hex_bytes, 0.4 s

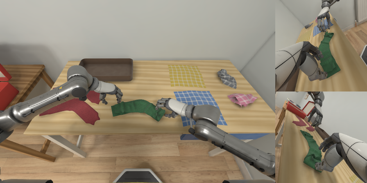R 141 581 334, -33 91 26, -72 -42 55, 49, tips 13 18 134, 25 84 135, 6 84 135, -11 84 132. L -144 541 376, -1 100 0, -96 -1 -29, 52, tips 13 -17 134, 25 -85 136, 7 -85 135, -12 -85 131. Base. Head 0 50. Camera 1467, 0 77 64, 100 0 0

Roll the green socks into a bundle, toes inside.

8127AB91270E7FD7FD866800800800800800800800800800800800800800800800800800800805800800800800800800800800800800800800800800800800800
